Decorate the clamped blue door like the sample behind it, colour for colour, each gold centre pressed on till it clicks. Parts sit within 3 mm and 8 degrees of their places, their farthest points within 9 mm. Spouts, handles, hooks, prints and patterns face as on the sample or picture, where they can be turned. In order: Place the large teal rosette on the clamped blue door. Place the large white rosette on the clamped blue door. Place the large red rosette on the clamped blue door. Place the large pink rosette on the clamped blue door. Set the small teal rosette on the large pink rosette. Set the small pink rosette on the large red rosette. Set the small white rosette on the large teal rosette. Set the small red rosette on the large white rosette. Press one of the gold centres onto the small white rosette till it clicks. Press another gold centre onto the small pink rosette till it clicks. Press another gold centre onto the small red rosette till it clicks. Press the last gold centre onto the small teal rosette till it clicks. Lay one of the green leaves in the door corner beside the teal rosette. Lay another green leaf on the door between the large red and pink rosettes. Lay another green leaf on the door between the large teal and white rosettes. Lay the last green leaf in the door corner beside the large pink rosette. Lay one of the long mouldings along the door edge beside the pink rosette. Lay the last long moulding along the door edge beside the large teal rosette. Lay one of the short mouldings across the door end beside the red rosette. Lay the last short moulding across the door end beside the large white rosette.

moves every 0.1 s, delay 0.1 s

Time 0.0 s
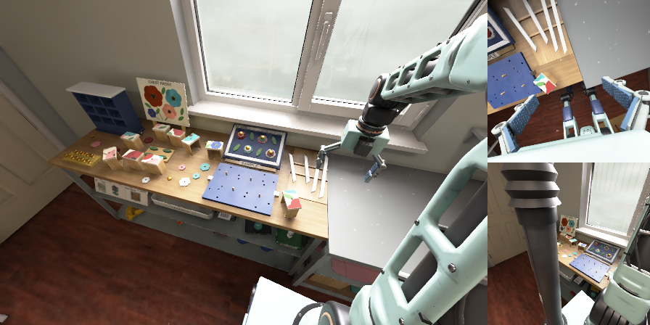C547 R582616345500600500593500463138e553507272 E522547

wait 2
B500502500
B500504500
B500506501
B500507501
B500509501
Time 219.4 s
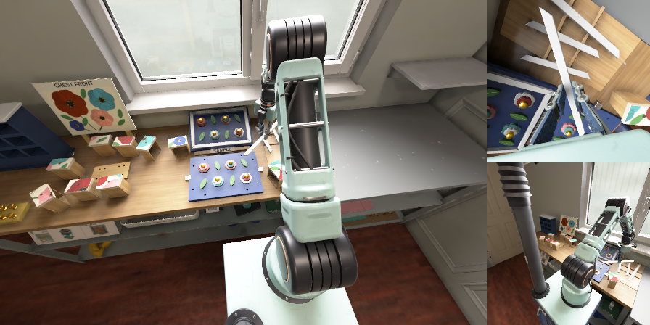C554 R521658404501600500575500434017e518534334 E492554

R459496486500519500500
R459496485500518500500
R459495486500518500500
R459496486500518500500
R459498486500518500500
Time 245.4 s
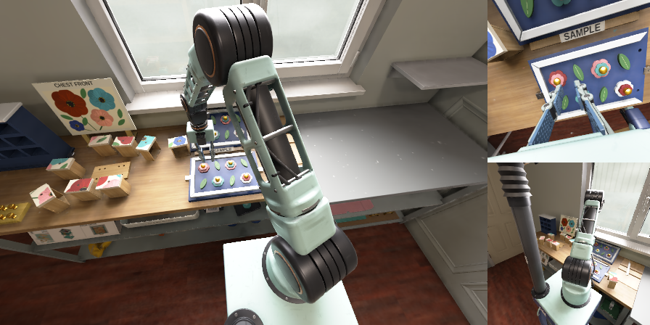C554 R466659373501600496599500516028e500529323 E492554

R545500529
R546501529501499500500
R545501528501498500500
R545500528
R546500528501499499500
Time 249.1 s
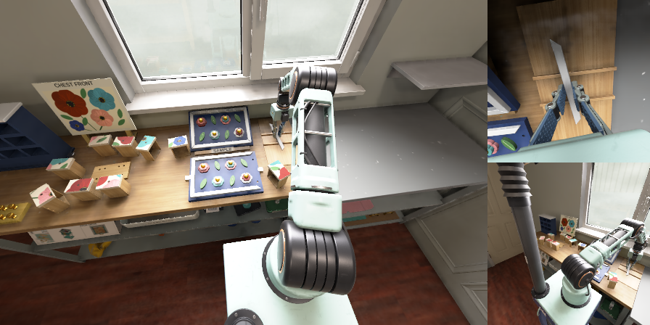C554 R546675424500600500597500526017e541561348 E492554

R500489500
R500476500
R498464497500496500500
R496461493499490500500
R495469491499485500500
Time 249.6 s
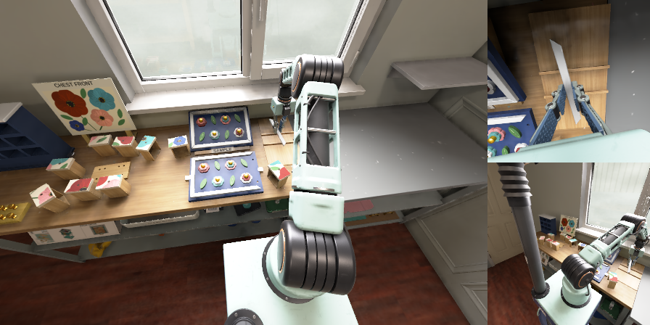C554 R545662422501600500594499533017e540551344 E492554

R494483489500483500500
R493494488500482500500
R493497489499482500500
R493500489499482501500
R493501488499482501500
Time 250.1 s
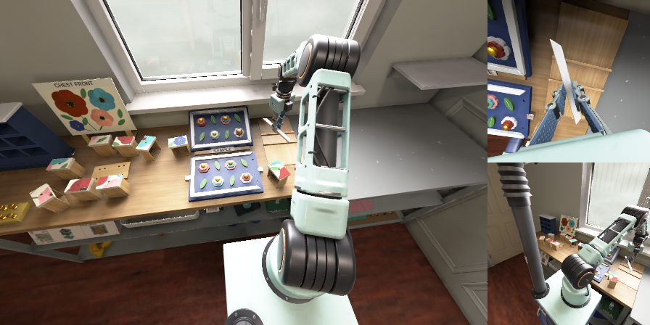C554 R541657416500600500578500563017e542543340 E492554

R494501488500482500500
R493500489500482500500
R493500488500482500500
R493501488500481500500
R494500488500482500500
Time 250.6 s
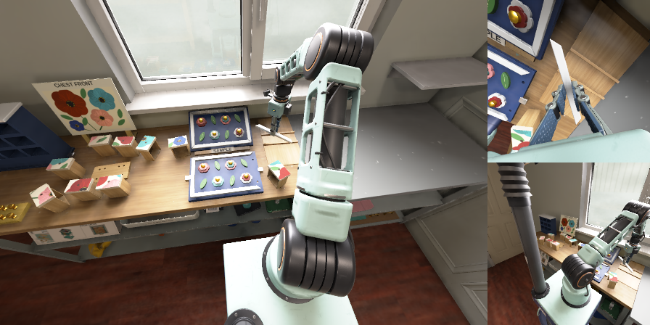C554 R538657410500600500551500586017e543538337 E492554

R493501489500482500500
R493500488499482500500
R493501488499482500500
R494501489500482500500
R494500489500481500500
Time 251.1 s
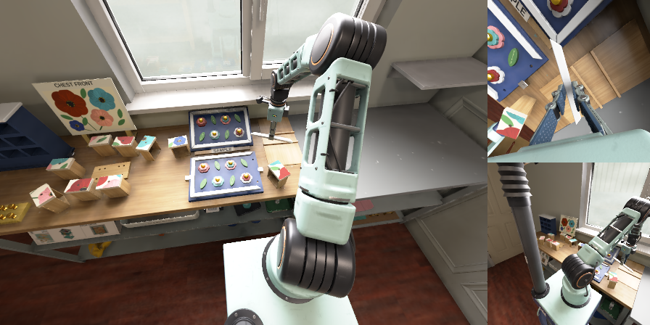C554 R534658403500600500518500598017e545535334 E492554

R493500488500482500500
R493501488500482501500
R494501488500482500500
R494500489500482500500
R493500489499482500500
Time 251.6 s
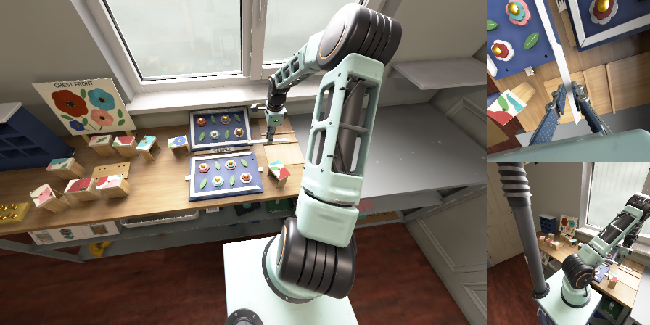C554 R531658397500600500483500599017e547532331 E492554

R493501488499482500500
R493501488500482500500
R493500488500482500500
R494500489500482500500
R493501489500482501500
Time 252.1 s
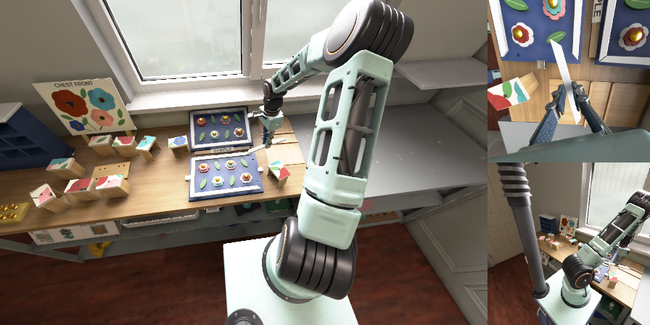C554 R527658390500600500450500587017e548529329 E492554

R493501488499482501500
R493501488500482500500
R493501488500482500500
R494500489500482500500
R494500489500482500500
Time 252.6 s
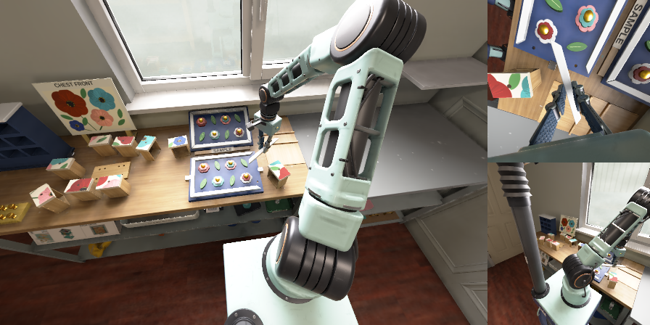C554 R523659384500600500423500564017e550528327 E492554

R493501488500482500500
R493501488500482500500
R493501488499482500500
R494500488499482500500
R493500488500482500500
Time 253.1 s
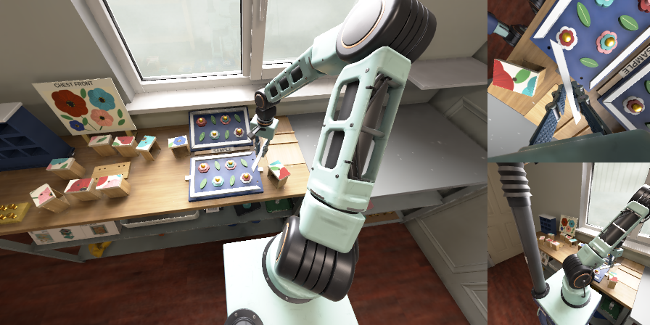C554 R519659377500600499406500534017e551526325 E492554

R493501489500482500500
R493501489500482500500
R494501488500481500500
R494503489500482501500
R494514489499484501500
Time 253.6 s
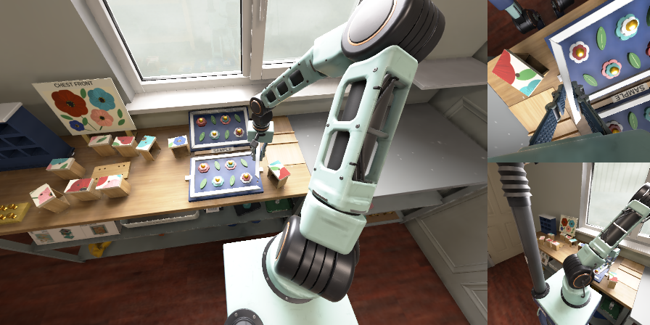C554 R516660371500600500400500499017e553526324 E492554

R495525491500486500500
R496526495500492500500
R499521499
R500512500
R500505500
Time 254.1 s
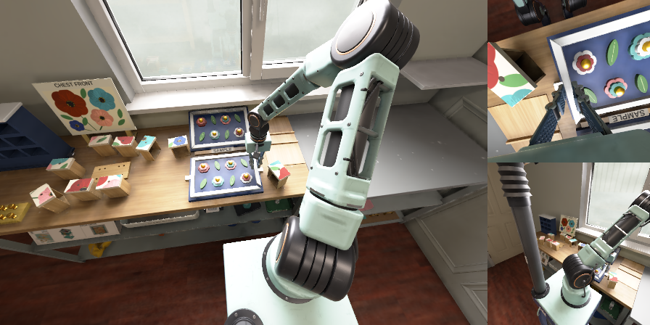C554 R514671368499600499401499486017e551532329 E492554

R500501500
hold
R500500500
hold
R500500500500499500500
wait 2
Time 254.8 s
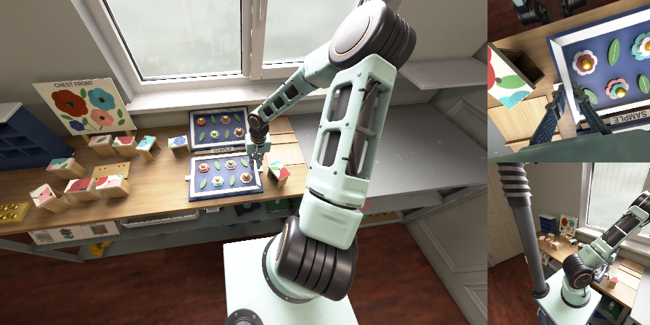C554 R514672368500600499401499485017e551532330 E492554

R501500500
R502501499
R501503499
R500504499
R499505500501500499500
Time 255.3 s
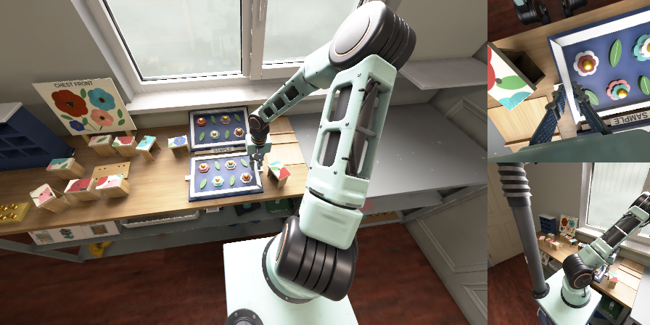C554 R515673368500600499401499485017e551532330 E492554

R499506500
R499506500500500500500
R500506499
R500507498
R500508498
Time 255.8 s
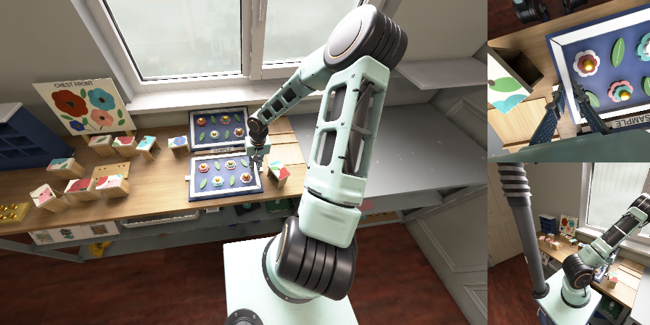C554 R514675368500600500401500485017e550534332 E492554

R500508498
R500500500
hold
hold
hold
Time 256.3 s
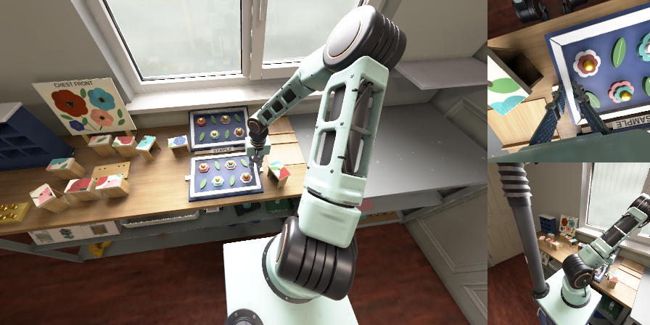C554 R514675368500600500401500485017e550534332 E492554

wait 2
R500500499500500500510
R500500499500500500508
hold
R500500500
R500498500
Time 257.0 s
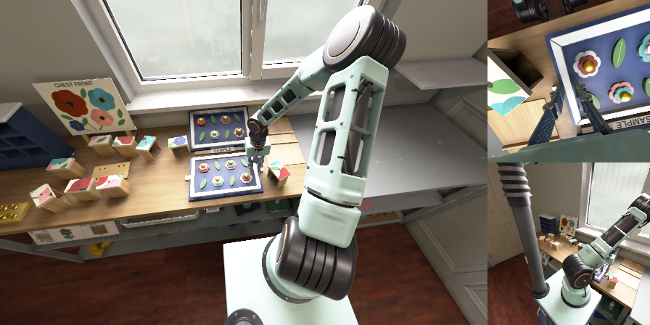C554 R514675368500600500401500485025e550534332 E492554

R500489500
R501477500
R503462499500500500503
R508453497500500500512
R518453492
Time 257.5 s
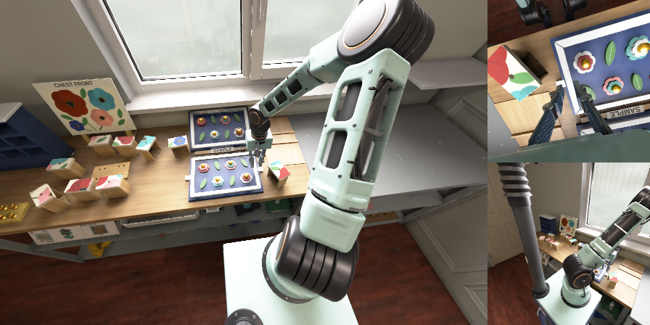C554 R516660367500600500401500485033e553524322 E492554

R528458489499500500518
R537466485
R543473484499500500521
R546476482
R543479483499500500513e520491463
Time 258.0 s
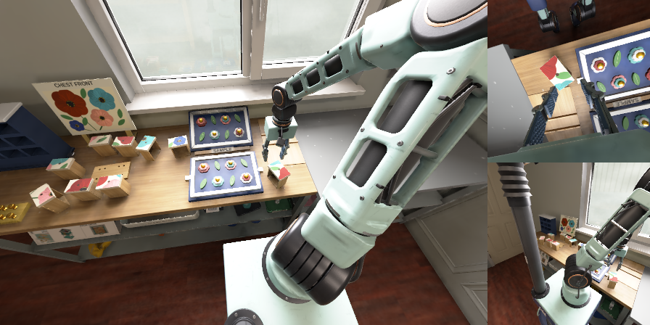C554 R536641360500600500401500485064e561512300 E492554

R535483487e523497471
R524489491e518500480
R511495496e510501491
R504499499e503501498
R501500501500500500500
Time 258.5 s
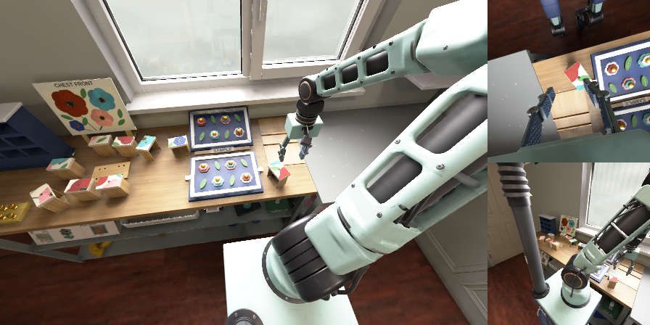C554 R547636355500600500401500485070e569511290 E492554

hold
hold
hold
hold
hold
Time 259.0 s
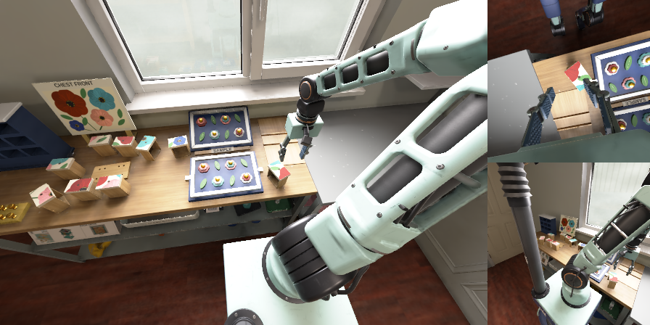C554 R547636355500600500401500485070e569511290 E492554

hold
hold
hold
hold
hold
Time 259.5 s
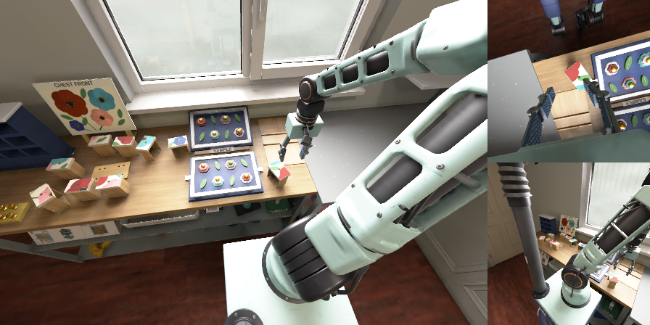C554 R547636356500600500401500485070e569511290 E492554

done
